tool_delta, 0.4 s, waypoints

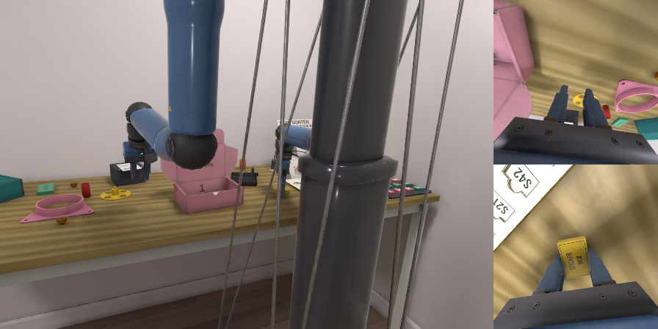R 152 378 1093, -1 100 -1, -13 -1 -99, 42. L -340 284 901, -19 92 36, -88 0 -47, 29. Base. Camera 1194, 1 25 97, 100 -3 0

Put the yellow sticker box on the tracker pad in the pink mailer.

R480508423500500507498 L500500500 B500500500
